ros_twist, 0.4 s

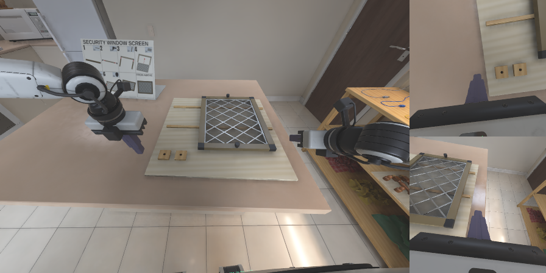R 475 -369 953, 72 -8 -69, -12 -99 0, 0. L 474 192 948, 17 -3 -98, -12 -99 1, 0. Base. Head -5 45. Camera 151 -7 1316, 70 -6 -71, -9 -100 0

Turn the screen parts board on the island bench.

right_twist: {linear: {x: -0.002, y: -0.001, z: -0.024}, angular: {x: 0.00, y: 0.00, z: 0.00}}
right_gripper: {position: 0.000}
left_twist: {linear: {x: 0.001, y: 0.002, z: -0.021}, angular: {x: 0.01, y: 0.00, z: 0.00}}
left_gripper: {position: 0.000}
cmd_vel: {linear: {x: 0.000, y: 0.000}, angular: {z: 0.000}}
head: {pan: 0.00, tilt: 0.00}
